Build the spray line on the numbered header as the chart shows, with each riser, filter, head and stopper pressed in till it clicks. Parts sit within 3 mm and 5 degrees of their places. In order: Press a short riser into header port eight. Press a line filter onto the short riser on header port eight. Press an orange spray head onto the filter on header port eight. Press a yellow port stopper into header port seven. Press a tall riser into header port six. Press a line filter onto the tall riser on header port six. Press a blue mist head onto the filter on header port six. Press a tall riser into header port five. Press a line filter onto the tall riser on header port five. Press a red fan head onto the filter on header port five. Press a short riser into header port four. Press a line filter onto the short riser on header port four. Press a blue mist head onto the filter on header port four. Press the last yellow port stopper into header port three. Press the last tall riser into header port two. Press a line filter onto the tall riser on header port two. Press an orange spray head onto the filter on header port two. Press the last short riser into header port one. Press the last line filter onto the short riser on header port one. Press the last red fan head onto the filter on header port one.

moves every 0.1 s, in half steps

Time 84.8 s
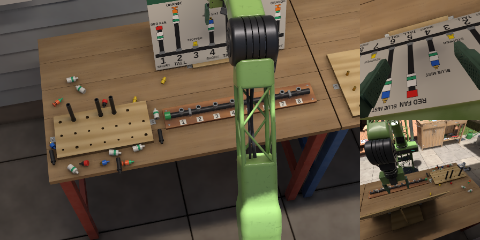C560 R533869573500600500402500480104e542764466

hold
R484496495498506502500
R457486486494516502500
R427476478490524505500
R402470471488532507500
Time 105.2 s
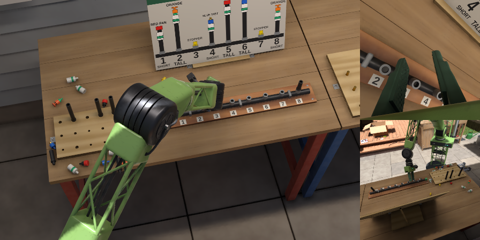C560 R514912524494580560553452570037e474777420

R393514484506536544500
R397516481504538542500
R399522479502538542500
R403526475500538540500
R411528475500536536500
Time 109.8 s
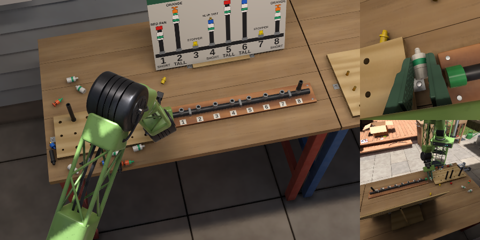C560 R469924513487571569598500519019e458775428

R500474500
hold
R500500500
hold
hold
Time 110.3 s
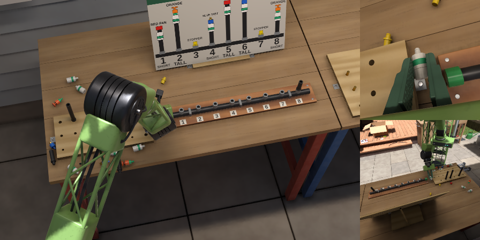C560 R469923513487571569598500519019e457773426

R524490505500490492500
R551478509497480480500
R577474510496472470500
R595476513496468462500
R611478514494464458500
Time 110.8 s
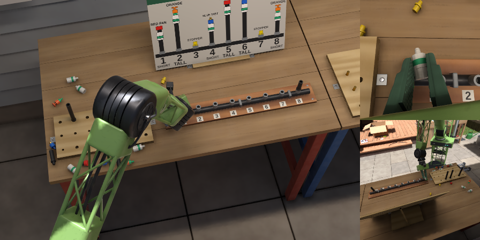C560 R488917516489576564588477542019e463772422

R615480514494462458500
R617482512494464456500
R619482514494464456500
R619482514494464456500
R619484514494464456500
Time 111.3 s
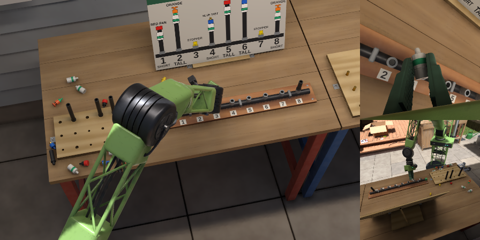C560 R521912520500582557552451570019e475776418

R619482514494464456500
R619482516492464456500
R619480516492464454500
R619480516490464454500
R619478516488466457500
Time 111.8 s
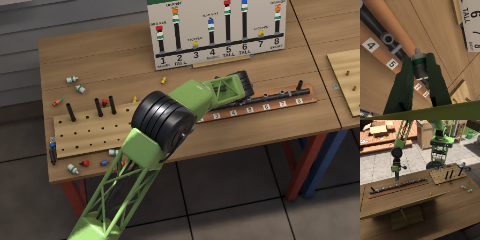C560 R555906524516584552501447585019e486784418

R619478518488468457500
R617478520488468455500
R617478520486468455500
R615480520484468453500
R615480520484470453500
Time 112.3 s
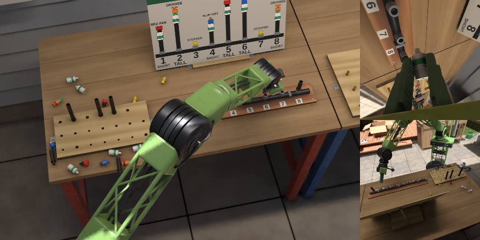C560 R587900530535580548455469584019e496797420

R611484520484472455500
R603490519484474457500
R583504518486480463500
R559520513491486472500
R530534508495492484500
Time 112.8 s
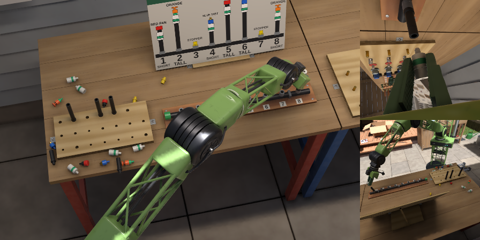C560 R610901534551572547434498575019e505814424

R508538504
R498522502
hold
hold
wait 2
R498502498
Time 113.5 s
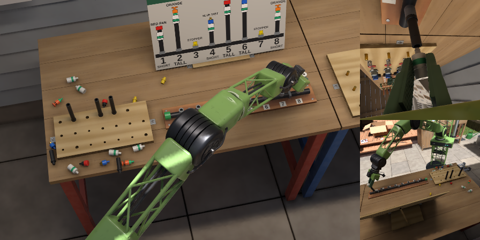C560 R611905534552572547434499575019e506817425

R496504498500500502500
R498508498
R500510500
R500512500
R500512500
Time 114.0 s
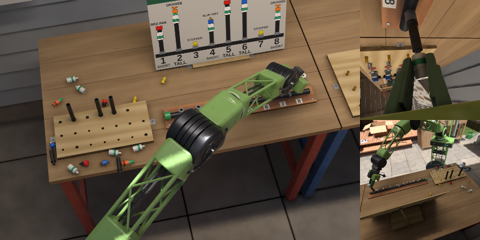C560 R610907534551572547434498575019e506818425

R500512500
R500512500
R500514500
R500518500
R500524500
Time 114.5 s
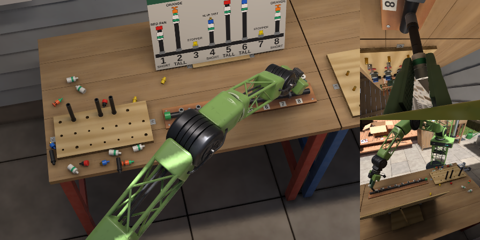C560 R610908534552571548434498575019e506818425

R500528500
R500532500
R502504502500500500500
R500504500498500502500
R500504500
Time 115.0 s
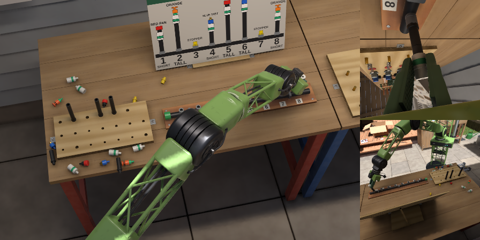C560 R610909534552571548434498575019e506818425

hold
hold
hold
R500504500498500502518
hold
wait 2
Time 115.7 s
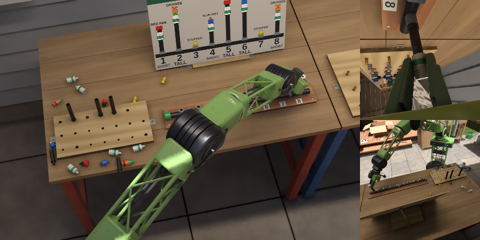C560 R610909534552571547434498575019e506818425

hold
hold
hold
hold
R496496496
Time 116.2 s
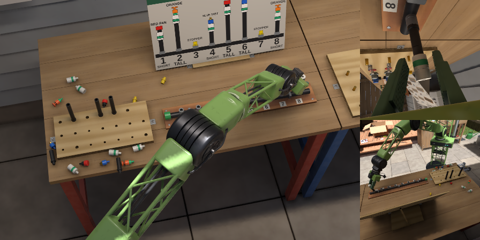C560 R610909534551572547434498575037e506818425

R487482487
R475466477500498500495
R461460472498496500500
R446468467492490496500
R422480460484480491500
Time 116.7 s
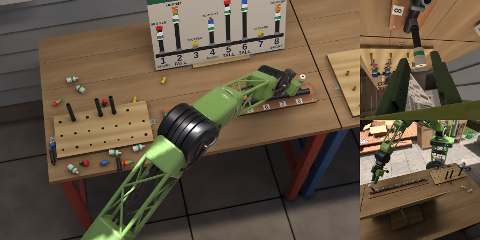C560 R600901526550572547429503571032e501803421

R398490455475468487500
R386502456471460485500
R381512454467458486500
R381520454467456486500
R379520454467454486500
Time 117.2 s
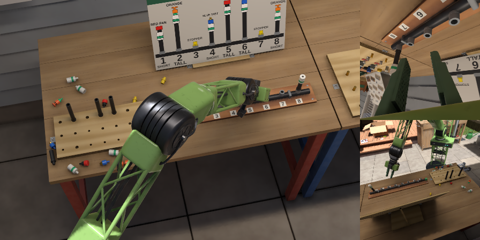C560 R568903514543578545411530534032e486782415

R381524454467452486500
R379524454467452488500
R379526452469452488500
R381526452469452490500
R381526452469452490500
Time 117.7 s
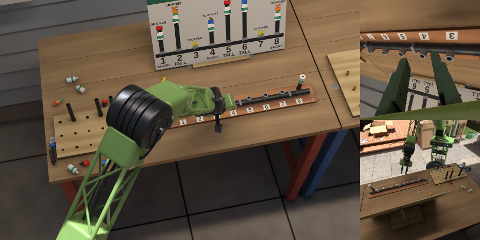C560 R536909501534585539412544481032e472769413

R381526452469450490500
R381524450469450490500
R383524450469450490500
R383526448469450490500
R383526448469450490500
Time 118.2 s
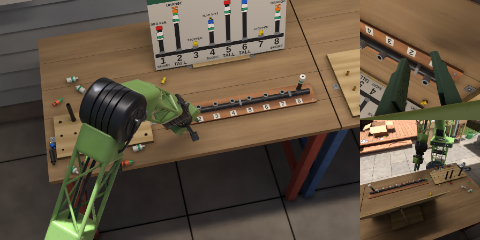C560 R504915487528592529438540432032e458760413

R385524446469450490500
R387524446471450489500
R387524448472450491500
R387524448472450491500
R387524446471450489500
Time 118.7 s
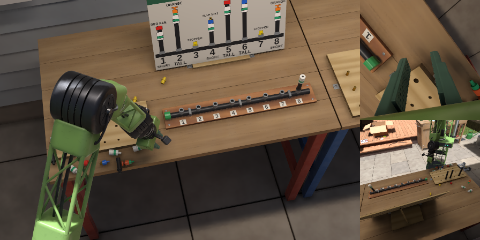C560 R472920472526595517482522404032e441756415

R391524446471452489500
R399522451474456491500
R414518456478460493500
R434514465482468495500
R455510476488478497500
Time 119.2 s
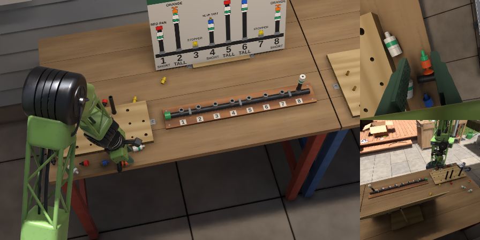C560 R449925460529595508520502402032e424755419

R477506489494490498500
R494502496
hold
R500502500500500500500
hold
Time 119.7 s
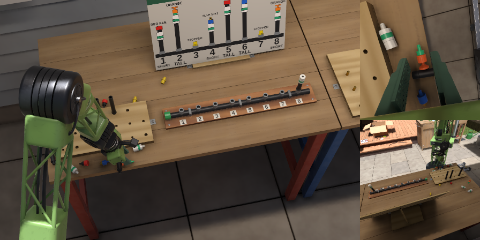C560 R448925459529595507522500403032e422755420

R500500500
R500504500500500500494
R498520500
R496536500
R498542500
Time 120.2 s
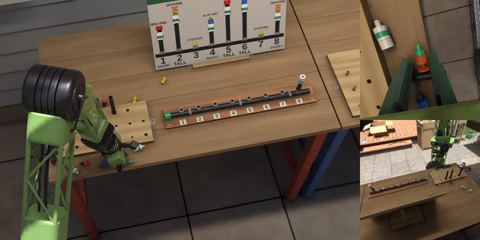C560 R447931459529595507522500403026e422758423

R500538500
R500528500
R500516500
hold
hold
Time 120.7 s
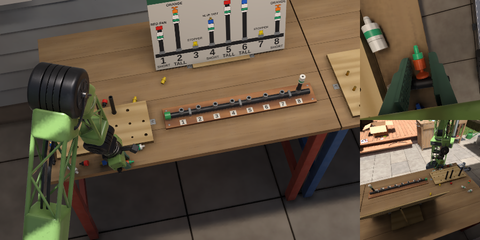C560 R447936459529595507522500403026e423763428

R500500500500500500473
hold
hold
hold
hold
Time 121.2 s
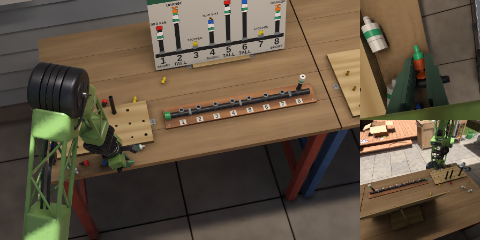C560 R447936459529595507522500403015e423763428

R500492500
R500482500
R500462500
R500440500
R500448500
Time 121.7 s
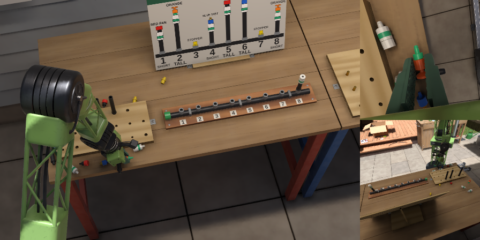C560 R447926459530595507522501403015e422757422

R500478500
hold
hold
R504498502
R525494515506508504500
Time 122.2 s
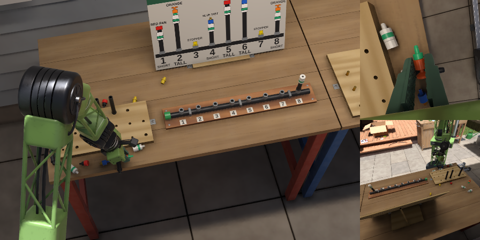C560 R448925460529595507521501402015e422755419

R550488529514518507500
R576482544523528513500
R593476553527534515500
R605472557529536515500
R607472561531538516500
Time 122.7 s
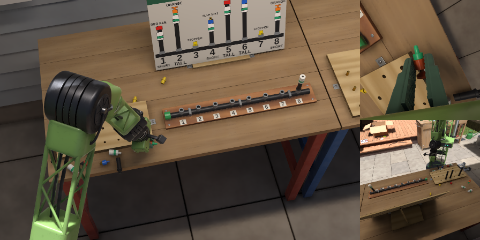C560 R471919473521595521490524403015e438754414

R611472560533540516500
R611472558533538514500
R603472555531534512500
R595472553529532513500
R595472553529532515500
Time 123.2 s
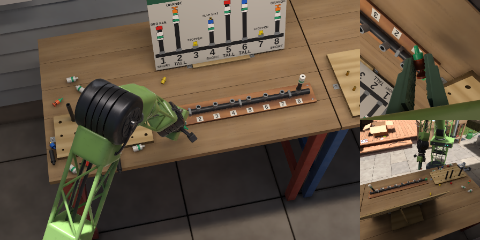C560 R499912488519589541455545423015e456757409

R605470557531534516500
R615468558533538516500
R617468558533538516500
R615468558535538516500
R617468558535538516500
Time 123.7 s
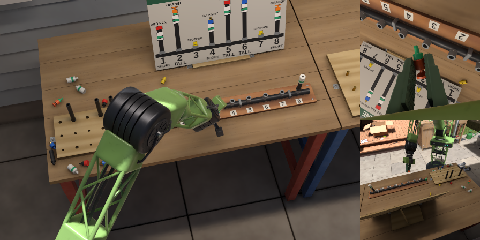C560 R530904503524577559425553461015e472764408

R617468556535538516500
R617470554535536516500
R617470552535536516500
R619470552535536518500
R619470552537538518500
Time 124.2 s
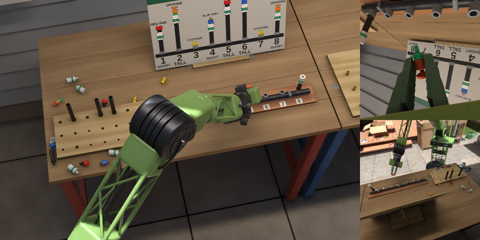C560 R563896518535561571410544506015e486775409

R619470550537538518500
R619472548537536518500
R619472548537534518500
R617476546537534518500
R614480544537534520500
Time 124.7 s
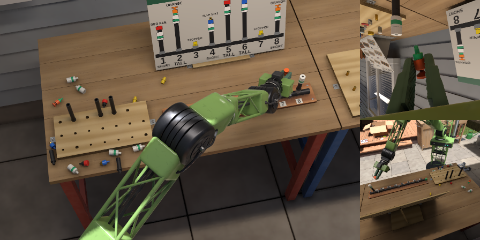C560 R593889529548545575413521544015e499792414

R602492537535530518500
R580508528527524513500
R549524519518516509500
R518534509
R502532504
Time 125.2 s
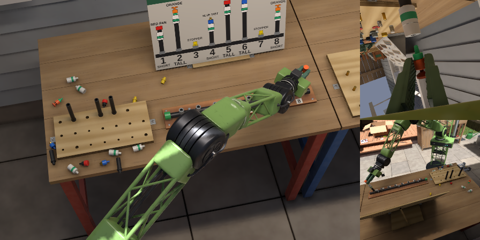C560 R611893536558536574421500562015e507808418

hold
hold
hold
R500502500
hold
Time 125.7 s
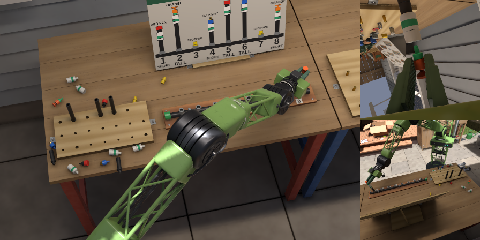C560 R611894536557536574421500561015e507809419

hold
R500502498
R500506498502500498500
R500510500
R500512500
R500510500
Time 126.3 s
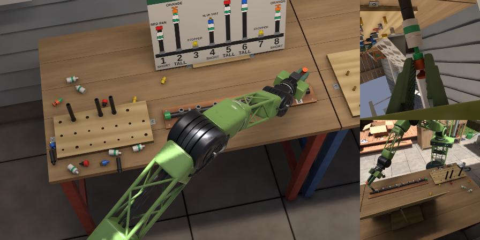C560 R611896536558535574421500561015e507810419

R500512502
R500514500
R500516500
R500520502
R500524502
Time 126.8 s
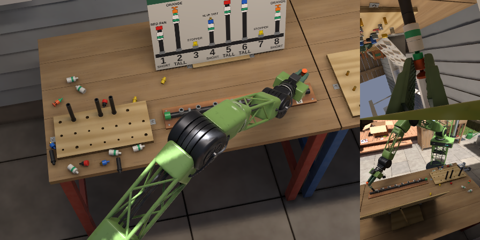C560 R611897536558533574421500561015e508811420

R500526500
R500526500
R502530502
R500534502
R500504502498500502500
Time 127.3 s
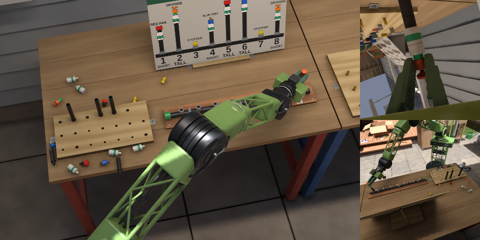C560 R611898536558532575421500561015e508813420

hold
hold
hold
hold
hold
R500504500498500502517
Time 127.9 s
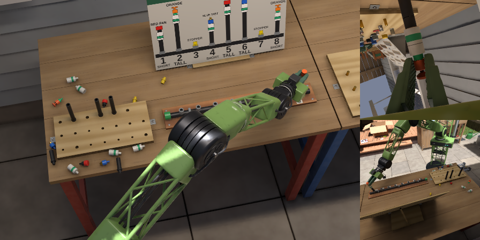C560 R611898536558533574421500562015e508812420

hold
hold
hold
R500498500
hold
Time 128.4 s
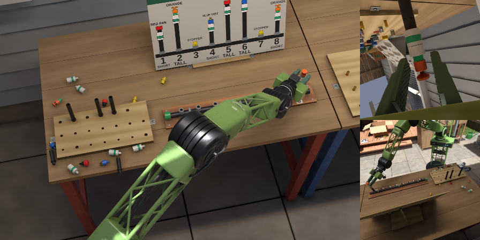C560 R611899536558534574421500561032e508812420

R493496490
R481488475
R466482464498500500494
R456484462
R436492469492498502500
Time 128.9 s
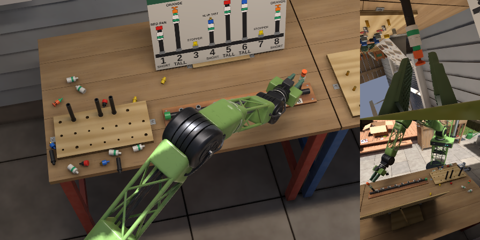C560 R603896528558536574421501561026e504802416

R409504479486494507500
R387510490480492509500
R380520500477492511500
R376526506477490511500
R374530511475490511500
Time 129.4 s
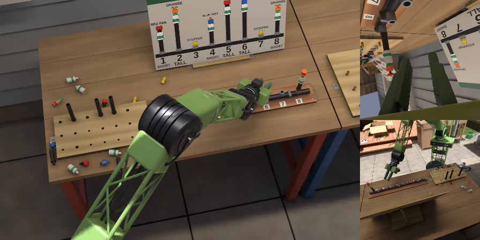C560 R571900526548553569416505554026e490787417

R374530513475490511500
R374528513475490511500
R376530510475490511500
R374530511477488513500
R374530511477488513500
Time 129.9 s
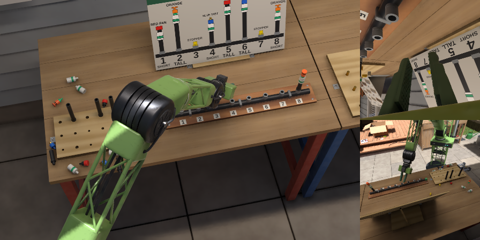C560 R537908529535572559411507544026e473779422

R376532508475490511500
R372530509475490511500
R372528509477490511500
R372528509477488511500
R372530507477488511500
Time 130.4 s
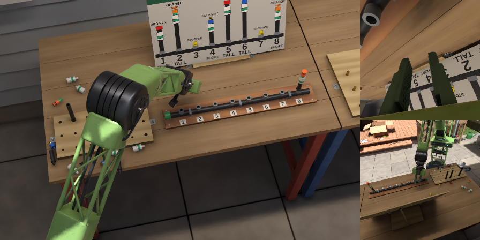C560 R503915531522587544406507533026e457777429

R374530507477488511500
R376528504477488511500
R378528504479490511500
R376526502479490511500
R382524502479490511500
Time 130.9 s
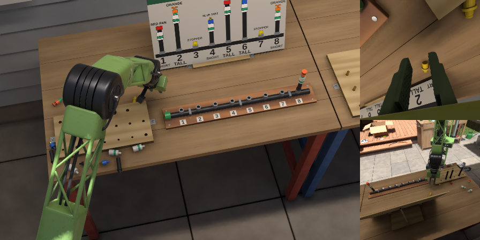C560 R468923531510596527403503522026e441778437

R394522501480490509500
R414518502484492509500
R436514501488494507500
R462510500494496504500
R484504499498498502500
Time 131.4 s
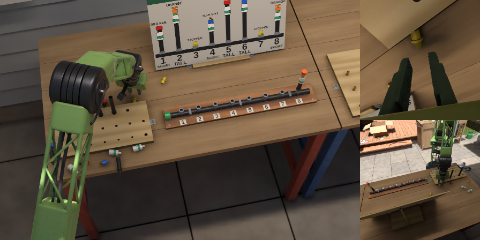C560 R450927532503599517401500516026e430781442

hold
hold
hold
R500518502500502500494
R502536502502504500500
R502544502
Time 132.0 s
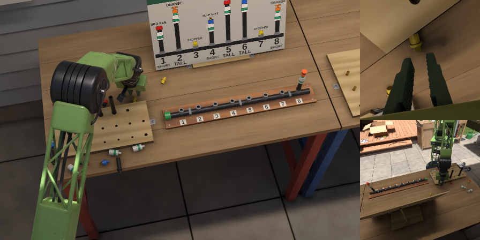C560 R450931532503599517402500518020e431784444

R500538500
R498530498
R500518500
hold
R500502500500500500479
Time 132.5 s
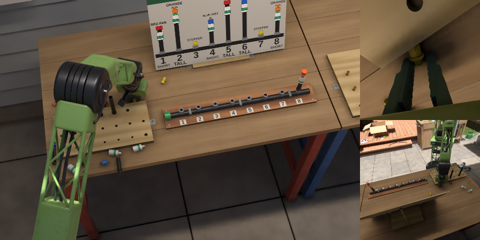C560 R450937532503598517402500518020e431788447

R500502500
hold
hold
R500498500
R500490500
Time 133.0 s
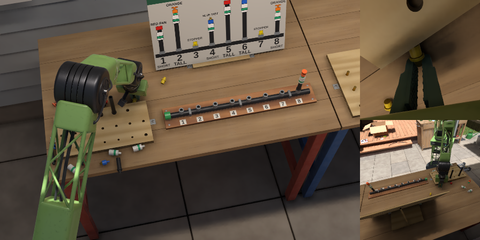C560 R450937532503598517402500518009e431788447

R500478500
R500464500
R500456500
R500470500
hold
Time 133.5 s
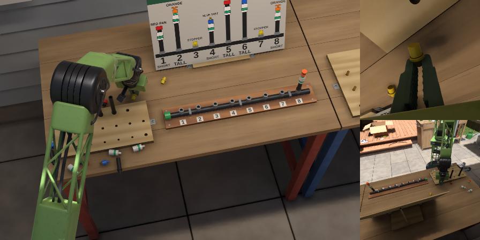C560 R450929531503598518402500518009e430782443

hold
hold
R517494513500486500500
R537490526500474498500
R558490535498462498500
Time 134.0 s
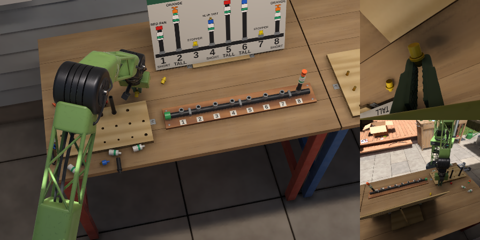C560 R454928534502598517400501508009e433784444

R568494539498454500500
R574500542500450500500
R576500542500446500500
R576500538500446500500
R576504536500446502500
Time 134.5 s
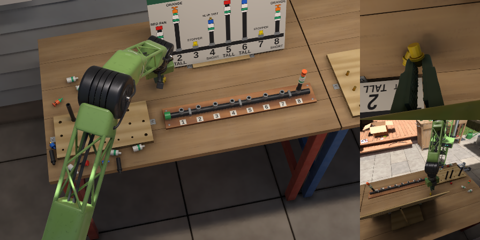C560 R474927546494599515408500460009e448796448

R574508530502448502500
R569518524502450502500
R559526517502458502500
R547534514502468502500
R526538507502482500500
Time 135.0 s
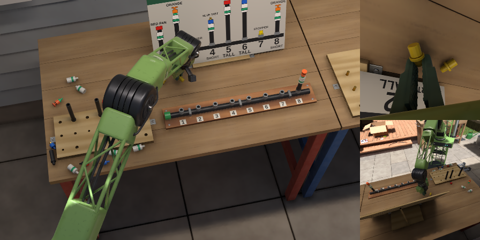C560 R492932552486598511433499425009e461813452

R508536502
R498520500
hold
R500500500
hold
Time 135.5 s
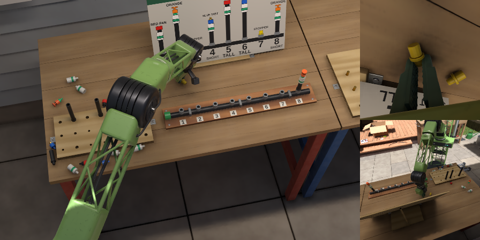C560 R493937552486598512435500424009e462817453

R500500500500498500500
hold
R500500500500500500512
hold
hold
